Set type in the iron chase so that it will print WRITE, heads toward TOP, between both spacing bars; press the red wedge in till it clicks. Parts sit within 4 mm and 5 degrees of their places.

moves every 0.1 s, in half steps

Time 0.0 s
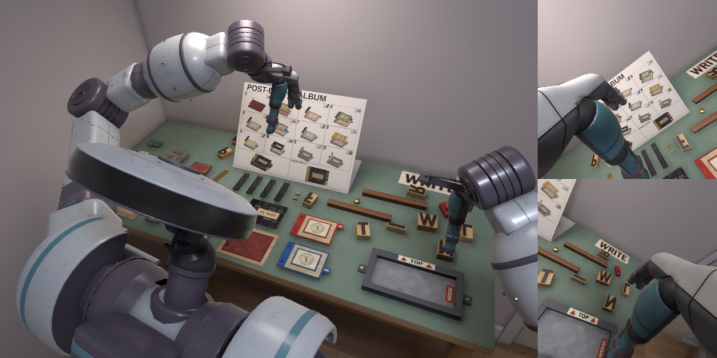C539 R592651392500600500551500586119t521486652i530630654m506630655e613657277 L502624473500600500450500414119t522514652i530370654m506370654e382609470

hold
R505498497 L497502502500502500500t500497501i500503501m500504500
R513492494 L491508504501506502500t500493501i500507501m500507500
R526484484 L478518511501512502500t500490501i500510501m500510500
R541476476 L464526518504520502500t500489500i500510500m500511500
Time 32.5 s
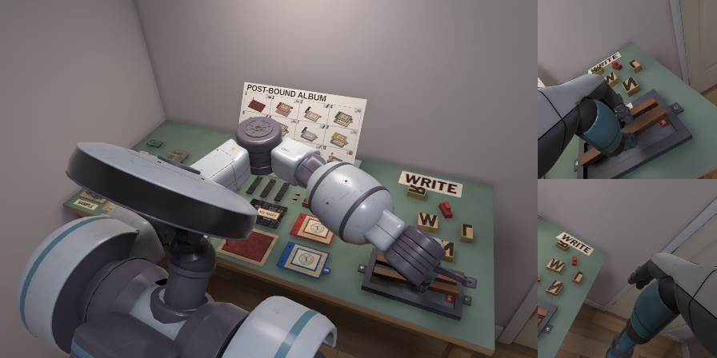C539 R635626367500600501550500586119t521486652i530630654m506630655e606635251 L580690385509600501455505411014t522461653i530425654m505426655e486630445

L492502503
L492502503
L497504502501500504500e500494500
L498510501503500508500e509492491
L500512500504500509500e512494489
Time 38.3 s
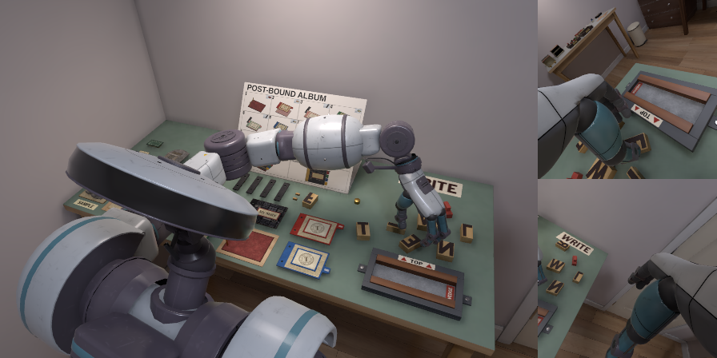C539 R635626367500600500550500586119t521486652i530630654m506630655e606636252 L583684417500600500442500582051t521478653i529407654m506406654e463648461

L502522513499520498500
L501508504500510500500
hold
hold
hold
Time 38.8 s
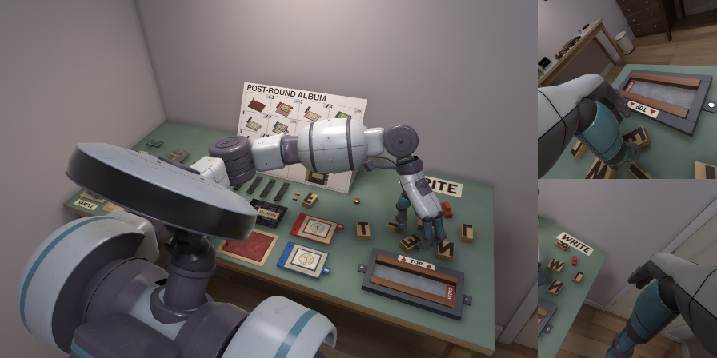C539 R635626367500600501550500586119t521486652i530630654m506630655e606636252 L583687418500600500451500587051t521478653i529407654m506406654e465650459

L500516503t500498500i500501500m500501500
L501532504t500495500i500504500m500505500
L501540504501502502500
L502534503t500495500i500504500m500505500e499510498
L501526502t500496500i500504500m500505500
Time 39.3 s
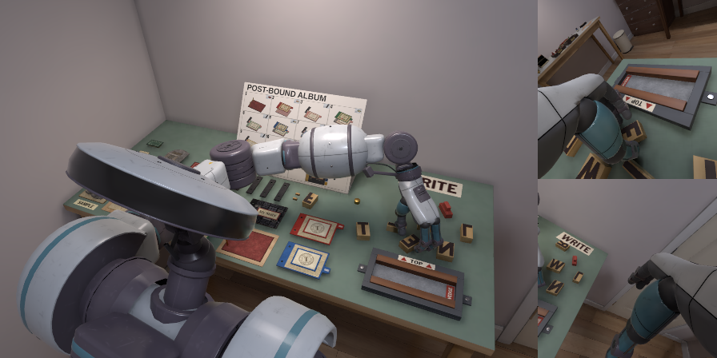C539 R635626367500600500550500586119t521486652i530630654m506630655e606636252 L583693419499600500452500588042t522473653i529411654m506411654e465653459

L498516501t500496500
L498506501t500496500i501503500m500504500
L500502500t500496500i501504500m500504500
Lt500496500m500504500
Lt500496500i500503500m500504500
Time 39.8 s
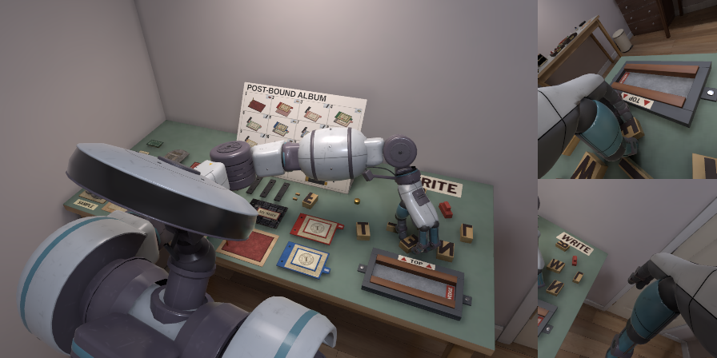C539 R635626367500600501550500586119t521486652i530630654m506630655e606636252 L583696419499600500452499587031t522468653i530416654m506417654e465654459

Lt499500500i500503500m499500500
Lt499499500i500499501
L500498500t500493498i500502499m500502499
L500496500t501485496i499507498m501505498
L500490500t502482495i499511497m501507498
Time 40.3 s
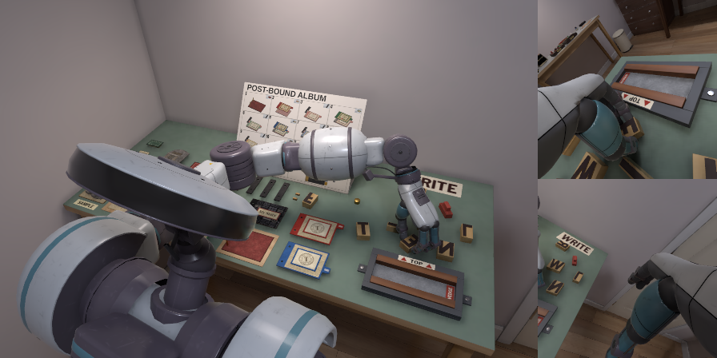C539 R635626367500600501550500586119t521486652i530630654m506630655e606636252 L583695419499600500452499587028t522465653i530417654m506417654e465654459

L499482498
L497462495500496500500m500507498
L491446491498492501500
L481442477498482504500e479466515
L468454462495472506500e466468521
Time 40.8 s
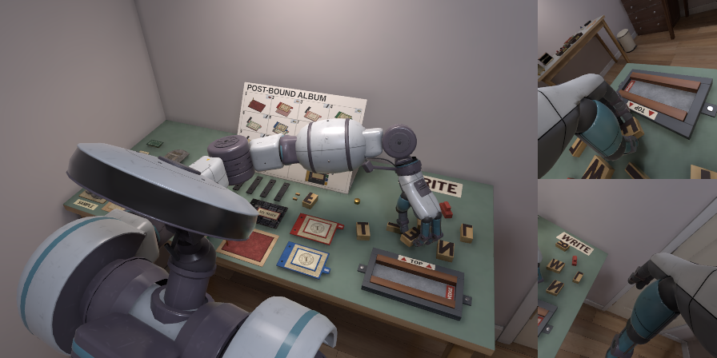C539 R635626367500600501550500586119t521486652i530630654m506630655e606636252 L582686417498600500446499584027t522465653i530418654m506418654e464649460

L453472445491458509500e449476529
L445488436488448511500e439484531
L440500430488446511500e438486530
L443504433487448509500e440488526
L451514444487458506500e452494519
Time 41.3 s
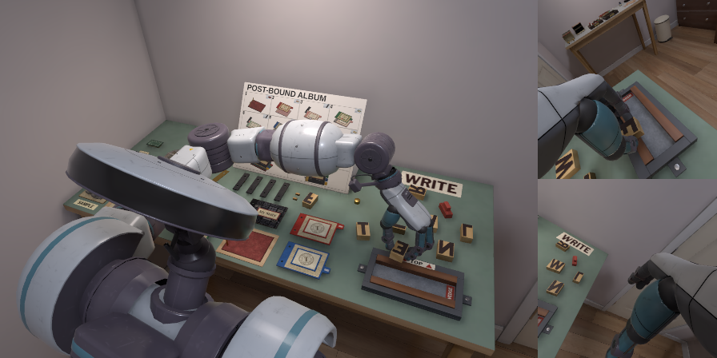C539 R635626367500600501550500586119t521486652i530630654m506630655e606636252 L568682401492599490416499555027t522465653i530418654m506418654e450644467

L464520459489468505500
L481524477492482503500
L493518490497492502500
L498510497
L499502498500500500500
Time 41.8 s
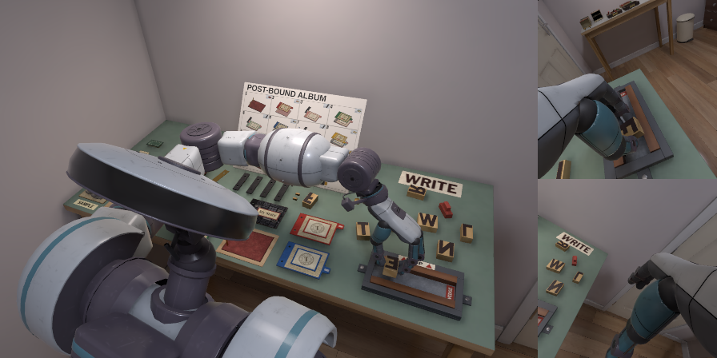C539 R635626367500600501550500586119t521486652i530630654m506630655e606636252 L563687395492598483409499541027t522465653i530418654m506418654e445645469

hold
hold
L498508504502506499500
L499516506502510496500
L498518504502508496500
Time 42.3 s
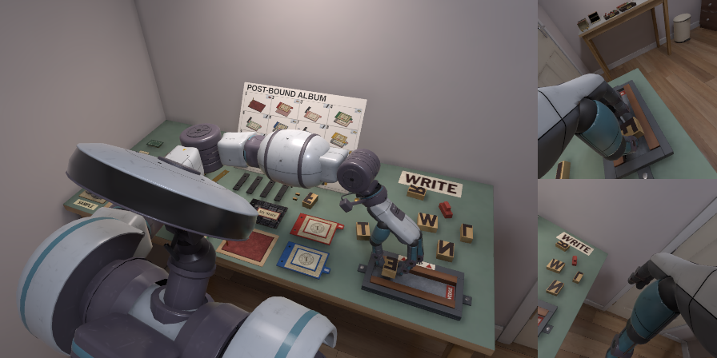C539 R635626367500600501550500586119t521486652i530630654m506630655e606636252 L563688395493599484410500544027t522465653i530418654m506418654e444646469

L500514503
L500510503
L502506503502500499500
L503502505
L503502505504500499500
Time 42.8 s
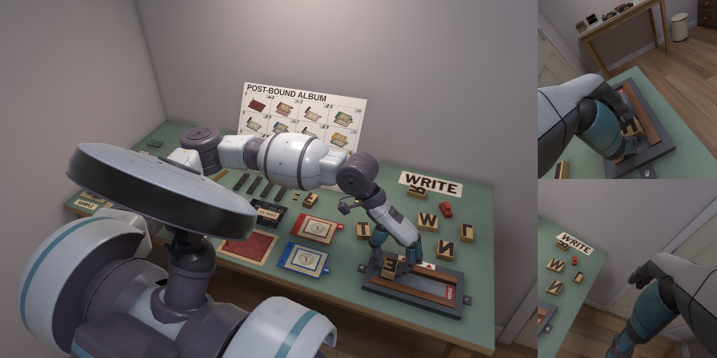C539 R635626367500600501550500586119t521486652i530630654m506630655e606636252 L563690396494599486411501545027t522465653i530418654m506418654e444648469

L501504502508500497500
L499506498511500495500
L499510498513500494500e498482501
L499510498513500494500
hold
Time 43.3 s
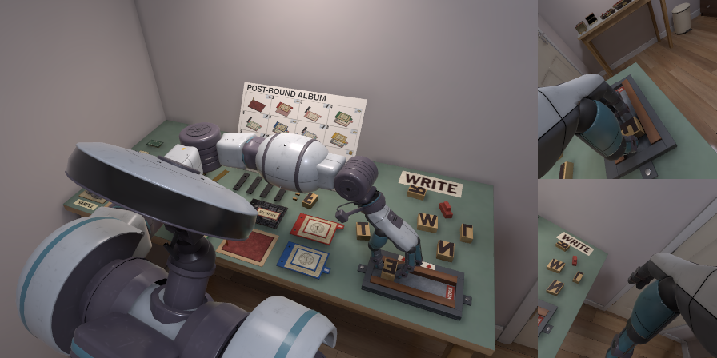C539 R635626367500600501550500586119t521486652i530630654m506630655e606635251 L563692396498600494411501546027t523465653i530418654m506418654e444645469

Lt499484496
hold
hold
L499506498508498497500t500492498i500505499m500503499
L498512494515498494500t501500500i500501500m500501500
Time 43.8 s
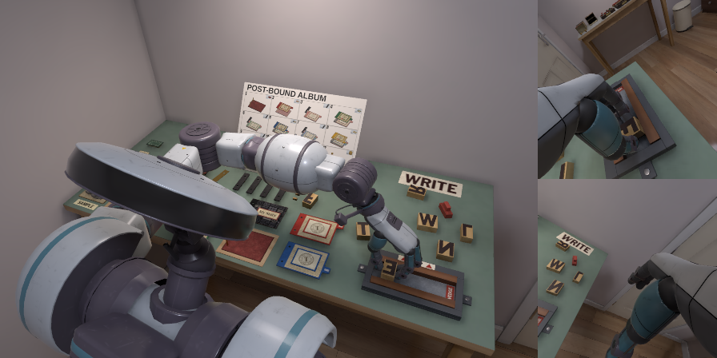C539 R635626367500600501550500586119t521486652i530630654m506630655e606635251 L563692396499600497411500545027t523465653i530417654m506418654e444644469

L499512496t500501500i500499500m500499500
hold
L502502499t500500499i500499500m500498500
L503498498t500501500i500499500
L503490498t500505500i500495500m500495500
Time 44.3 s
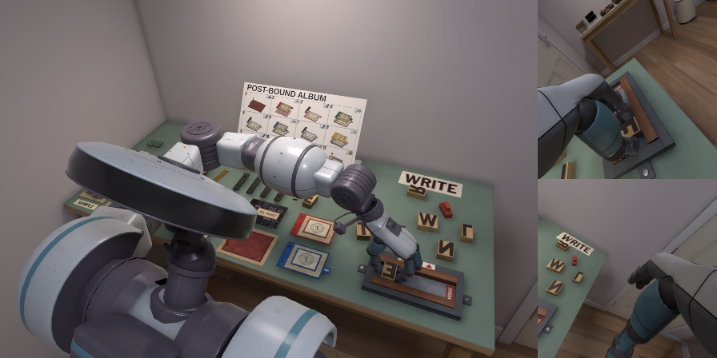C539 R635626367500600501550500586119t521486652i530630654m506630655e606635251 L563694395501600502411500545031t523468653i530416654m506416655e445643469

L502478499t499509500i500491500m500492500
L500460503t499511500i500490500m500490500
L499446508i500494500e497464502
L495446523500494500500
L491456543500488500500
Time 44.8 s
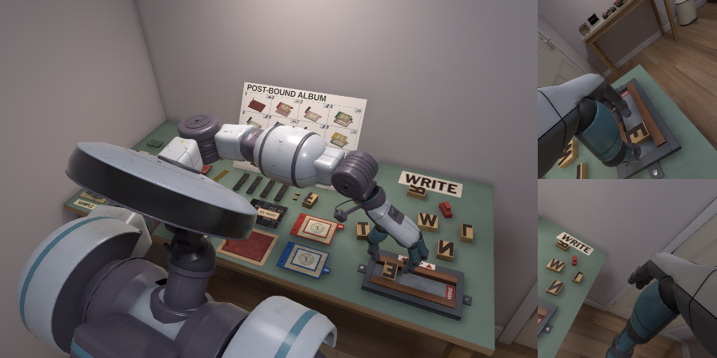C539 R635626367500600501550500586119t521486652i530630654m506630655e606635251 L563684397501600502410500544053t522479653i530405655m506405655e444637470

L484476568498482501500
L479490591498476501500
L476504605498472501500e434498517
L476510608498472501500e433500516
L478520597498474501500e438508512
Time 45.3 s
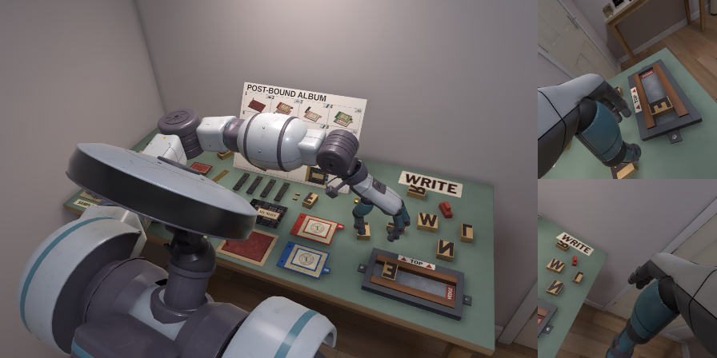C539 R635626367500600501550500586119t521486652i530630654m506630655e606636252 L558682419500600501403500524054t522479653i530405655m506405655e429636474

L482528582500478500500e450514509
L488530555500484500500e465514505
L493522535500490500500
L497508517
hold
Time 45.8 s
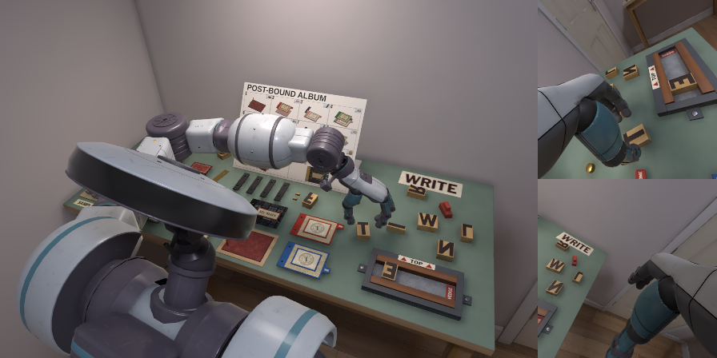C539 R635626367500600501550500586119t521486652i530630654m506630655e606635251 L555687433500600500401500512054t522479653i530405655m506405655e421639475

hold
L502500499
hold
hold
L500516500t500496500i500503500m500504500
L499532498t500494500i500505500m500505500
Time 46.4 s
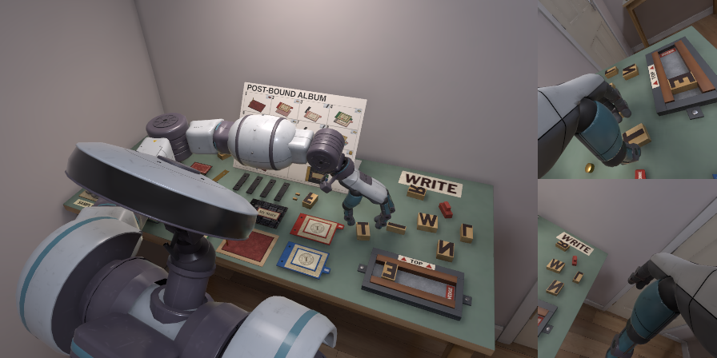C539 R635626367500600501550500586119t521486652i530630654m506630655e606635251 L555689432500600500401500512050t522478653i530407655m506407655e421639475

L499540498m500505500
L500534500t500496500i500505500m500505500
L500524500t500497500i500505500m500505500
L500516500t499497500i500505500m500505500
L500508500t499497500i500505500m500505500
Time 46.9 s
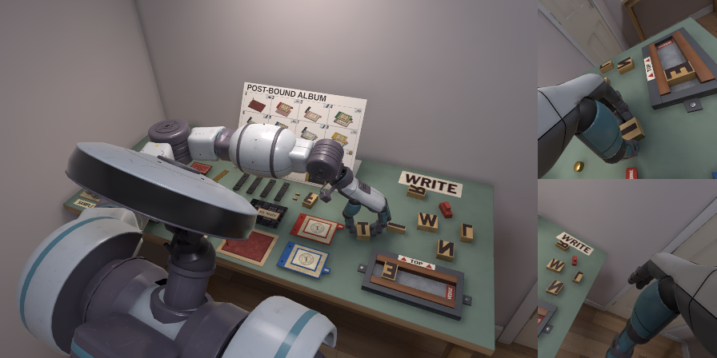C539 R635626367500600501550500586119t521486652i530630654m506630655e606635251 L555696432500600500401500512036t521472653i530415655m506415655e421644475

Lt500497500i500505500m500505500
Lt500496500i500505500m500505500
Lt500501500i501500500m500501500
Lt501494499i500503499m500502499
Lt501487497i500507498m500503498
L500498500t501482496i499510497m500505498
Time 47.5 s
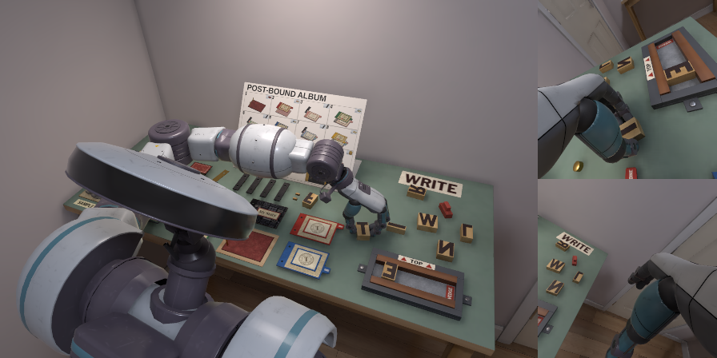C539 R635626367500600501550500586119t521486652i530630654m506630655e606635251 L555696432500600500401500512031t522470653i530418654m506418654e421644475

L500494500
L500488500t501483496i500511497m500507498
L502480499e501482502
L503462493
L505444487498502501500
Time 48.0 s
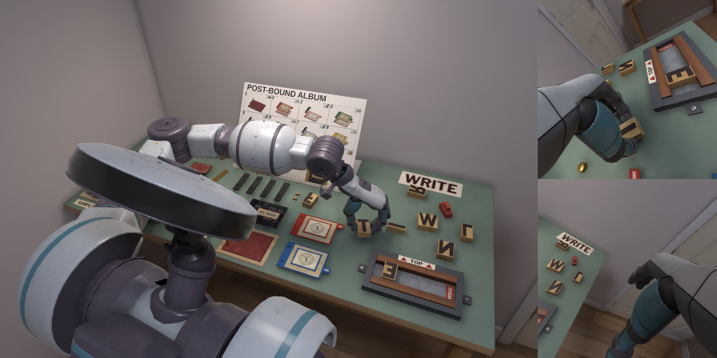C539 R635626367500600501550500586119t521486652i530630654m506630655e606636252 L555692432500600500401500512030t521469653i530419654m506419654e422641475

L515440470496506501500
L526450450494510502500
L538470429491516501500e561488489
L547486410490518503500e574498484
L552496400487520502500e585510479
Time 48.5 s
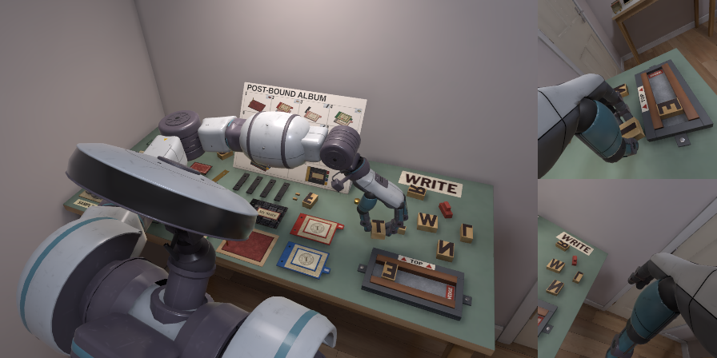C539 R635626367500600500550500586119t521486652i530630654m506630655e606636252 L562681417498600494403500522030t521469653i530419654m506419654e433637473

L552500397485522503500e588516475
L551502403488522504500
L547506410488518504500
L537518427490514503500
L528528446491510501500
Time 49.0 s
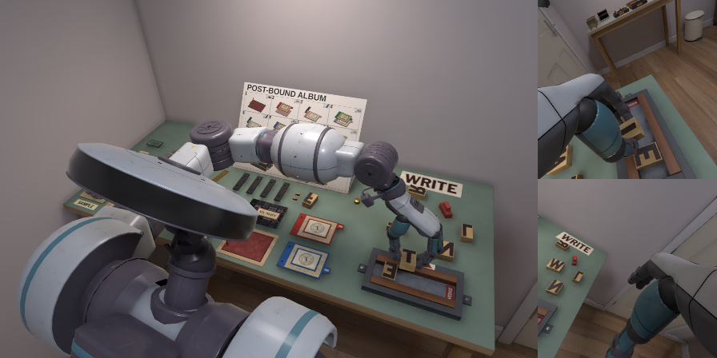C539 R635626367500600500550500586119t521486652i530630654m506630655e606636252 L574683393493599484408499538030t521469653i530419654m506419654e454642466

L515526470496506501500
L507520485
hold
hold
hold
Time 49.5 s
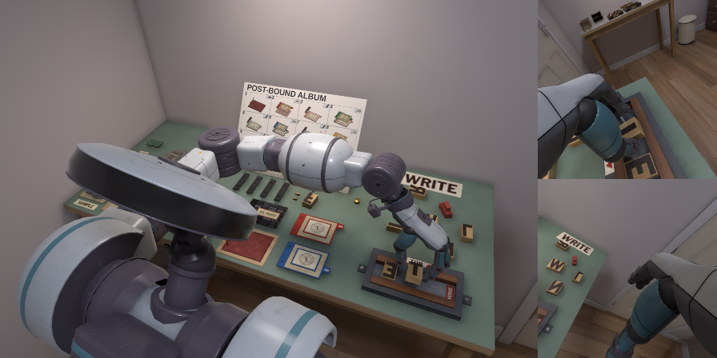C539 R635626367500600501550500586119t521486652i530630654m506630655e606636252 L576687389492598483409500541030t521469653i530419654m506419654e458646464

L501508502497502500500
L501516502496502501500e497512500
L501520502497502502500e497512500
L500516500e502506499
L501510502e500504500
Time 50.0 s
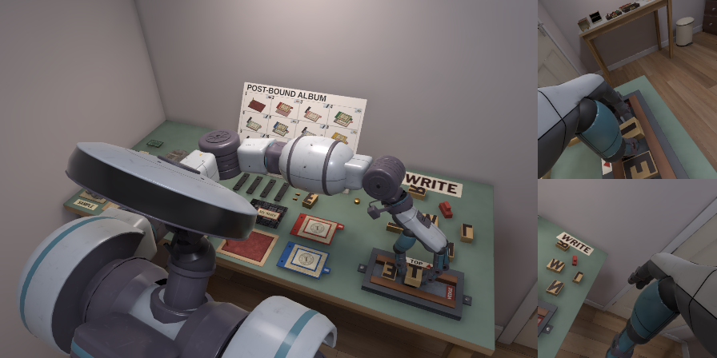C539 R635626367500600500550500586119t521486652i530630654m506630655e606636252 L576690389491598481409500542030t521469653i530419654m506419654e458648464

L503504505502500499500
L503500508
L501502504503500498500
L501504502508500497500
L499506498511500495500
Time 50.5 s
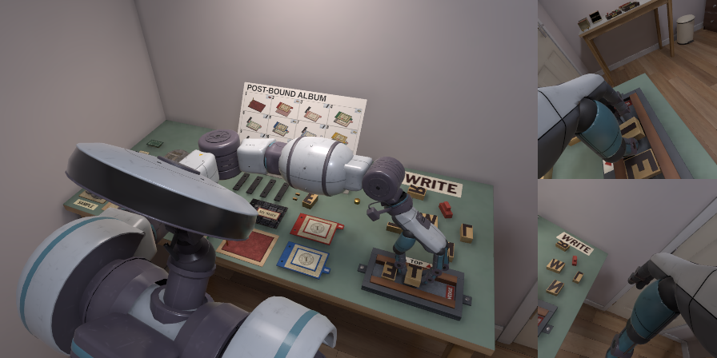C539 R635626367500600501550500586119t521486652i530630654m506630655e606636252 L577691390493598484409500542030t521469653i530419654m506419655e458647464

L499508496513500494500
L498510497513500494500
hold
hold
hold
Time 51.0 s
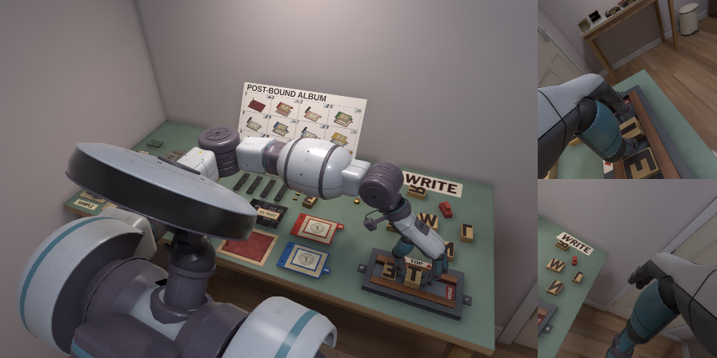C539 R635626367500600501550500586119t521486652i530630654m506630655e606636252 L577692390496600491409500543030t521469653i530419654m506419654e457645464

L496506498508500497500t501491499i499505499m500503499
L492512496514500495500t499500500i500501500m500501500
L490510497511500495500t500501500i500499500m500499500
L493506500
L497502500t500500499i500499500m500499500
